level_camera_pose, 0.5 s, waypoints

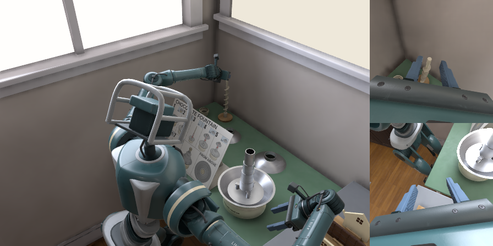R 274 925 707, -66 70 27, 37 0 93, 66. L 194 852 1606, 43 50 75, 86 0 -50, 39. Base. Camera 1167, -2 59 81, 100 3 0
R568731427434570527537500593066 L549713651543550575586500450039 B500500500

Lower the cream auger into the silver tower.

R569731427434570527537500593066 L554726662544549575586500450039
